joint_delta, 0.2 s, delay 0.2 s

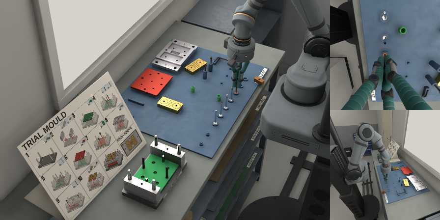R joints 89 -101 22 133 -7 28 53, 327 -102 59, 0 0 -100, 76 65 0, 4. Torso joints 782. Base. Camera -127 1411 1331, 34 -66 -67, -89 -45 -1

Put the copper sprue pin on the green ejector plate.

R490509463497487546490496
